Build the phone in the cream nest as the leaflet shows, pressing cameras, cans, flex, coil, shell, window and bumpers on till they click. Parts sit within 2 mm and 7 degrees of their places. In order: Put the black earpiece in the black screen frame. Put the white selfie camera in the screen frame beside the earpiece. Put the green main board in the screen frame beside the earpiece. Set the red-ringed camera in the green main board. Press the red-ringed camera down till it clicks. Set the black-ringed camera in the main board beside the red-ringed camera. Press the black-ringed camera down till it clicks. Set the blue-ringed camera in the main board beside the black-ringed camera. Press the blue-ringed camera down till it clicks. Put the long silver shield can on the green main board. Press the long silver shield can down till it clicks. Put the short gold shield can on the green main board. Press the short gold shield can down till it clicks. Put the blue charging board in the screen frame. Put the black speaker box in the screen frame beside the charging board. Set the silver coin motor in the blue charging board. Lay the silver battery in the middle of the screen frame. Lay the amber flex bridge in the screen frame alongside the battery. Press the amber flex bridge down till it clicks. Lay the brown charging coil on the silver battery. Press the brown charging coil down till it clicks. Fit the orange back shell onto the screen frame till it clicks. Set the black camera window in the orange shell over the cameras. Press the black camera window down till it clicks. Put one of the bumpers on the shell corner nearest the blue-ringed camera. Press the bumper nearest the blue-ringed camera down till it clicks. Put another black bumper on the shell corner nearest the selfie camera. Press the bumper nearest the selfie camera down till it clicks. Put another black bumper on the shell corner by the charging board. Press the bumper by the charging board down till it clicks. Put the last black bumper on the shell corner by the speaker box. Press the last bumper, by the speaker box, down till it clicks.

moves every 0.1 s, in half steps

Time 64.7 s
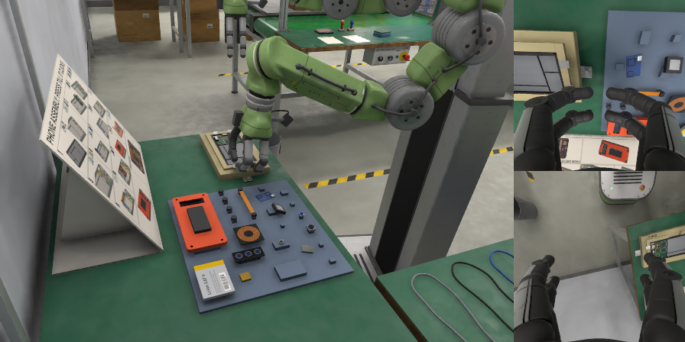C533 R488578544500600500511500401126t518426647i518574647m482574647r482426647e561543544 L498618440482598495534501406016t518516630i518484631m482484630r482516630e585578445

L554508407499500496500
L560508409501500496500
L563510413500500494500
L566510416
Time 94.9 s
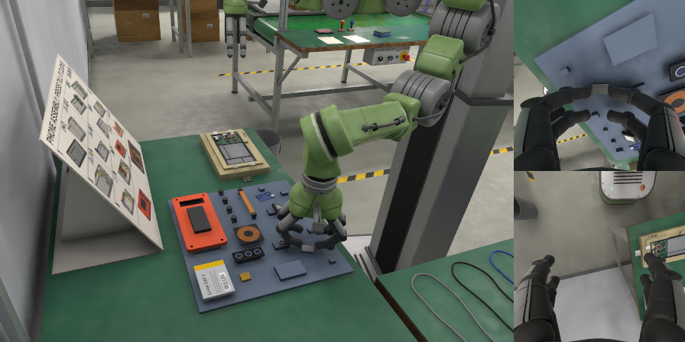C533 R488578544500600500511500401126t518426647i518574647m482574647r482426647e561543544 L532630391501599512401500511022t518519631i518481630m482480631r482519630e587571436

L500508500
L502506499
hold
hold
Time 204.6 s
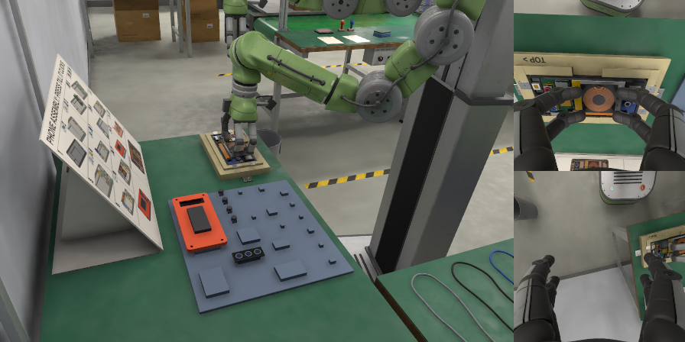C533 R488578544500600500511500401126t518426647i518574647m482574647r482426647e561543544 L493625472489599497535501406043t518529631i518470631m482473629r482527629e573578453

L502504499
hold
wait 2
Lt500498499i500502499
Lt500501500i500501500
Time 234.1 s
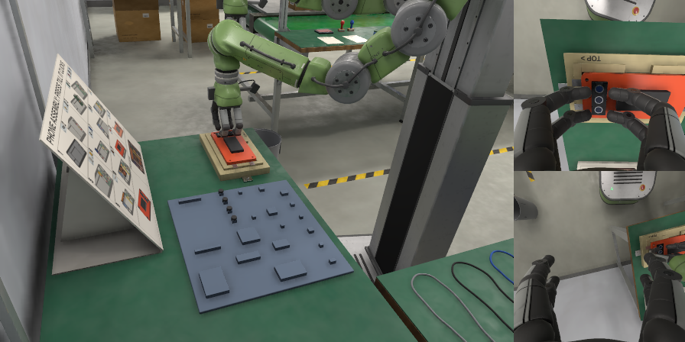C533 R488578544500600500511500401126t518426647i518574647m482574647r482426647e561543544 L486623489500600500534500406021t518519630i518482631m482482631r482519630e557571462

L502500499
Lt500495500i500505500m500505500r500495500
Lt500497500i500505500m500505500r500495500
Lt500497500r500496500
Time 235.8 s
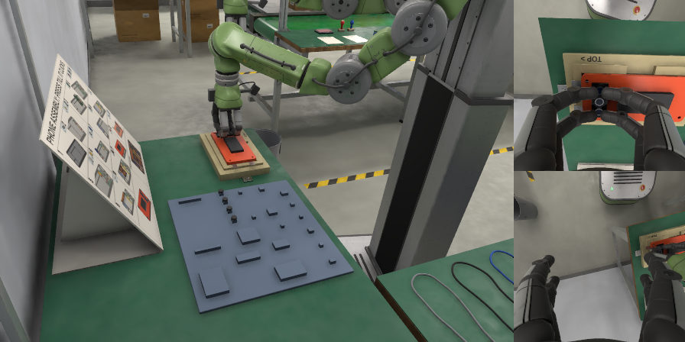C533 R488578544500600500511500401126t518426647i518574647m482574647r482426647e561543544 L486624490500600500534500406003t519510630i518491630m482490630r482510630e558571462

L511530494m500500501
L511530496r500501501
L511532496t499500502
Lt500501502m500500501
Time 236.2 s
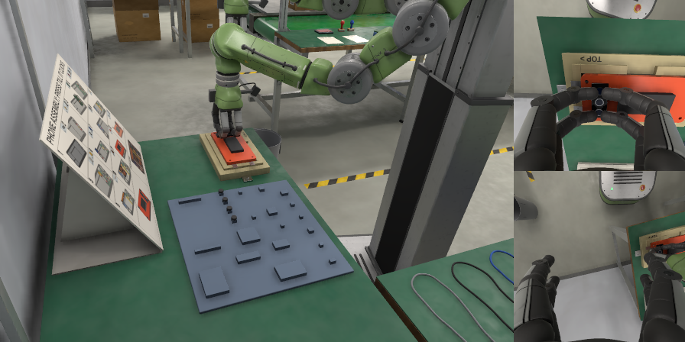C533 R489578544500600500511500401126t518426647i518574647m482574647r482426647e560543544 L486625490498600500534500406003t519510629i518490629m482490630r482510629e558571462

L509522495t500498500i500503499m500504499r500496499
L506506498t500496499i500507497m500507497r500493497
L504490499498500505500t500495498i500509496m500509496r500491496
L503478501494500519500t500496498
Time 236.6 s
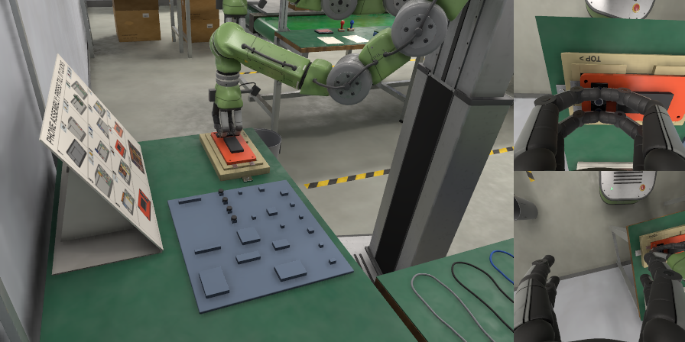C533 R488579544500600500511500401126t518426647i518574647m482574647r482426647e560543544 L485624489497600498534499406000t518507629i518495628m482494628r482506628e558571462

L502468499492500530500t500503502i500495503m500496503r500504503
L502468499489500536500i500495503m500496502
L501476497491500529500r500503502
hold
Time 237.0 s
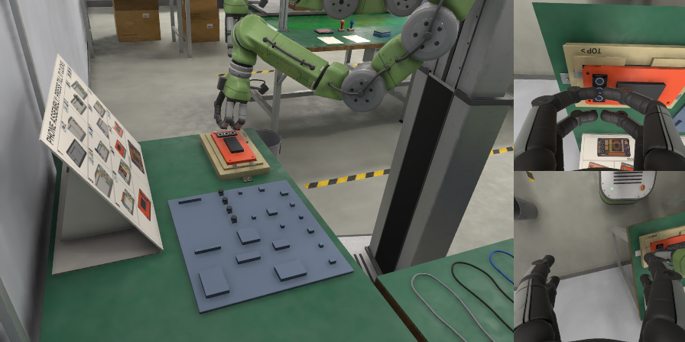C533 R489578544500600500511500401126t518426647i518574647m482574647r482426647e561543544 L485619489477597492534500406003t518510630i518491630m482491630r482510631e567575461

L499498498
hold
hold
L502492487500506500500t500504500i500496500m500496500r500504500
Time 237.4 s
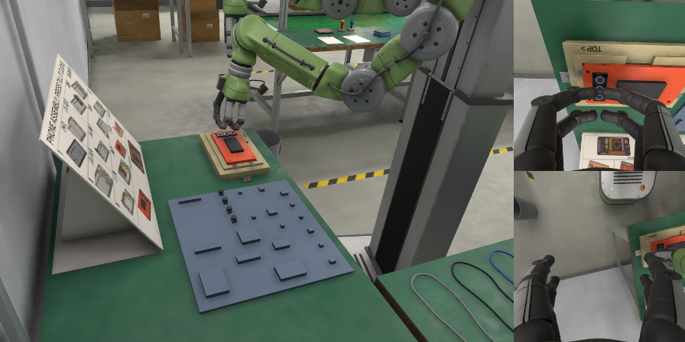C533 R488579544500600500511500401126t518426647i518574647m482574647r482426647e561543544 L485618489476597491534500406004t518510630i518490630m482490630r482510631e567575461

L503486472500514500500
L503488453501524497500
L501496436501532496500
L496500427501536496500
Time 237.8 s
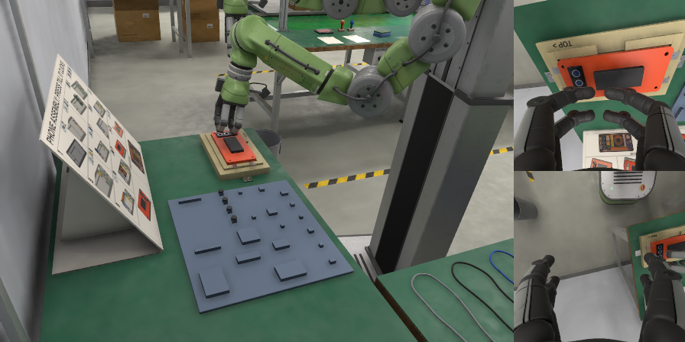C533 R488578544500600500511500401126t518426647i518574647m482574647r482426647e561543544 L485616481476597496519500402011t518514630i518486630m482487630r482513631e569576457

L497504425500538494500
L497504425501540496500
L499506424501540496500
L500508426498538494500
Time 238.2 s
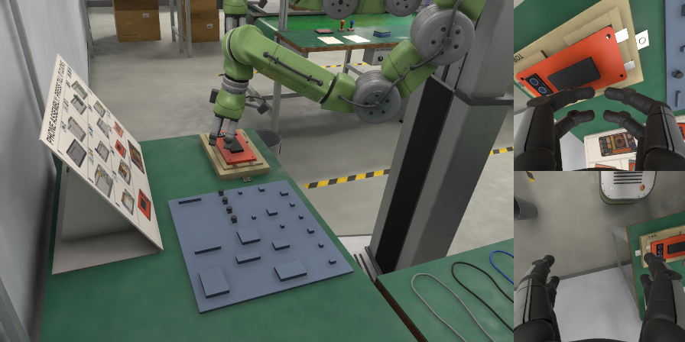C533 R488578544500600500511500401126t518426647i518574647m482574647r482426647e561543544 L484618465480598503491501400011t518514630i518486631m482486630r482514631e570577451

L500508426498538494500
L498510427498538494500
L497512425497540497500
L497514425497540497500
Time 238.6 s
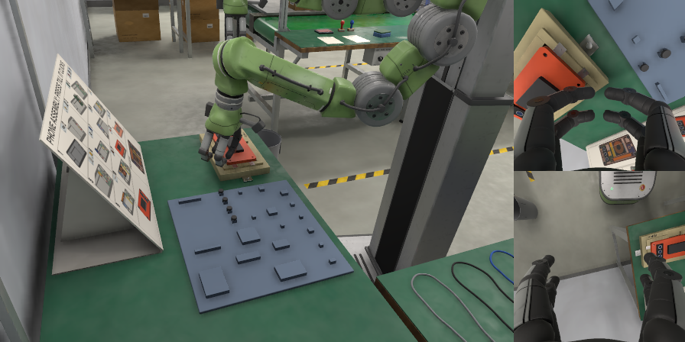C533 R488578544500600500511500401126t518426647i518574647m482574647r482426647e561543544 L483620448485599507460500408011t518514630i518486631m482486630r482514631e568576446

L498514429497538497500
L500516432496534495500
L500520441497530497500
L500520458497522499500
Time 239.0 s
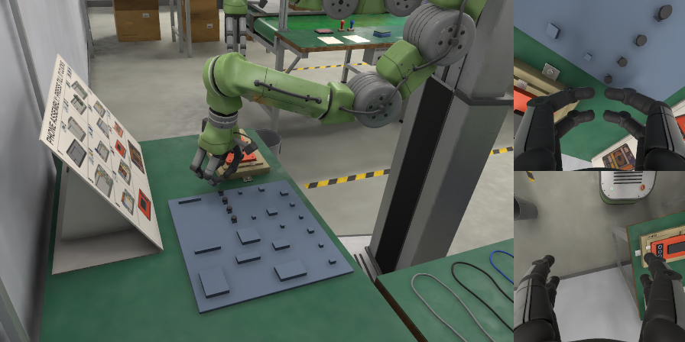C533 R488578544500600500511500401126t518426647i518574647m482574647r482426647e561543544 L483625434490599509440501420011t518514630i518486631m482486630r482514631e565575441

L500516475497514499500
L500508489
L501502496498502501500
L502498499
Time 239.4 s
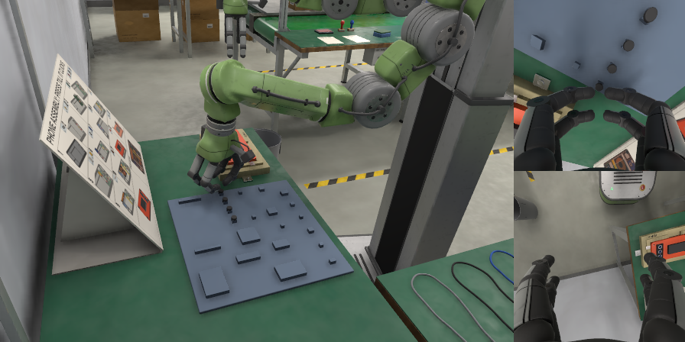C533 R488578544500600500511500401126t518426647i518574647m482574647r482426647e561543544 L483626432491599508436500423011t518514630i518486631m482486630r482514631e564574440

hold
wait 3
L501498502
hold
hold
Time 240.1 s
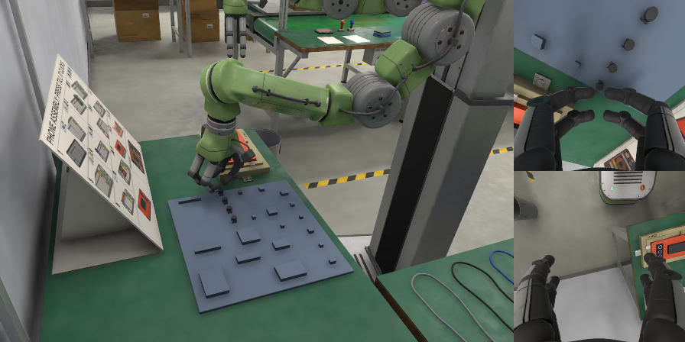C533 R488578544500600500511500401126t518426647i518574647m482574647r482426647e561543544 L483626432490599508436500423011t518514630i518486631m482486630r482514631e564575440

hold
L503504501
L503510501
L503512501
L502510499
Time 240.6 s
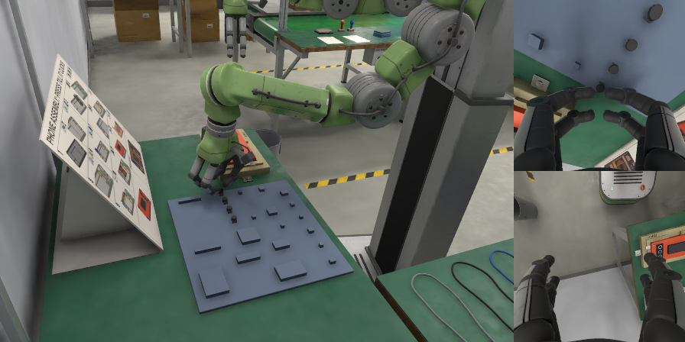C533 R488578544500600500511500401126t518426647i518574647m482574647r482426647e561543544 L483628433491599508436500423011t518514630i518486631m482486630r482514631e565575441

hold
L502502499
hold
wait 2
Lt500494500i500505500m500505500r500495500
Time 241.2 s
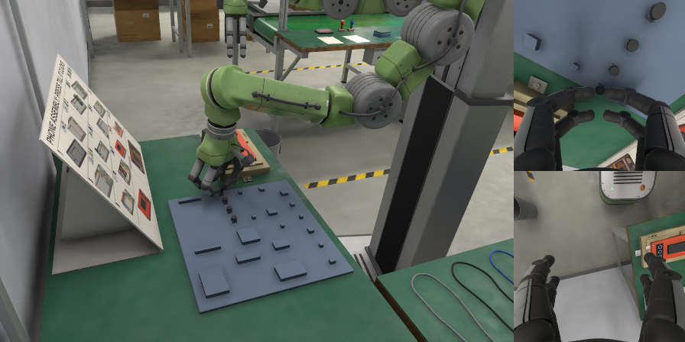C533 R488578544500600500511500401126t518426647i518574647m482574647r482426647e561543544 L483629433490599508436500423011t518513630i518486631m482486630r482513631e565575440

hold
Lt500495500i500505500m500505500r500495500
Lt500501500i500501500m500505500r500495500
Lm500505500r500495500
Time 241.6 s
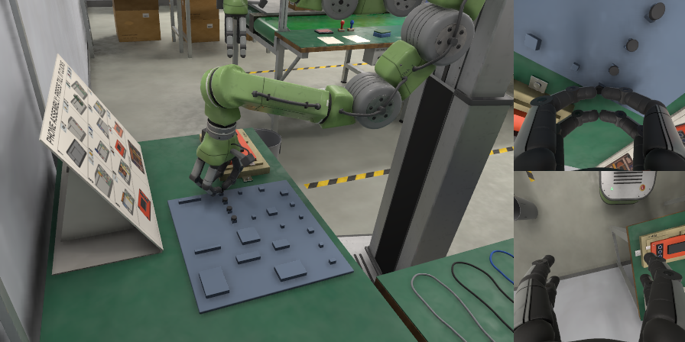C533 R488578544500600500511500401126t518426647i518574647m482574647r482426647e561543544 L483629433490599508436500423006t518510631i518489632m482493631r482507631e565575440

Lt500499499i500504498m500501499r500498499
Lt500498499i500504498m500501498r500499498
Lt500497499i500504498r500498498
Lm500502499
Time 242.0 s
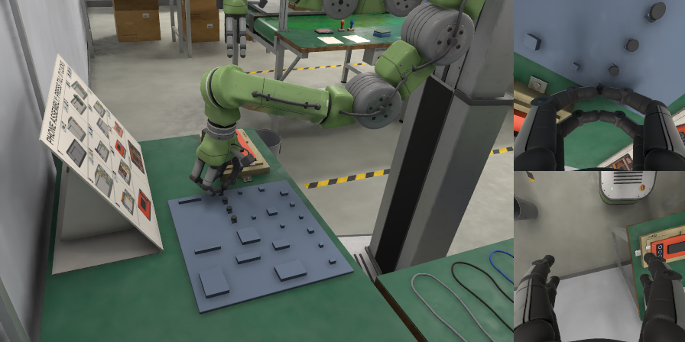C533 R488578544500600500511500401126t518426647i518574647m482574647r482426647e561543544 L483629433490599508436500423005t518511631i518489631m482493630r482506630e565575441

hold
hold
L503490501
L503480508
L498472526
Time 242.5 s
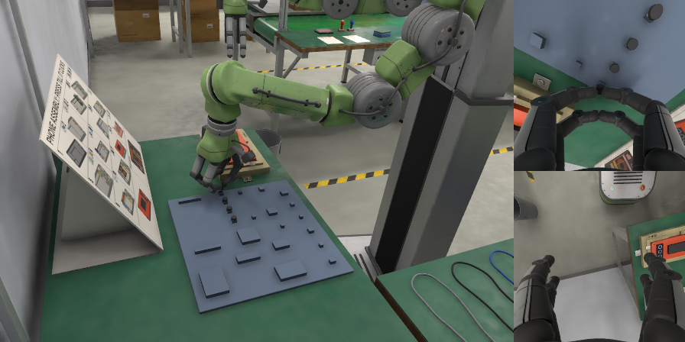C533 R488578544500600500511500401126t518426647i518574647m482574647r482426647e561543544 L483626434490599508436500423005t518510631i518489631m482493630r482506630e565575441

L495470546
L491472567
L491476584
L489480595
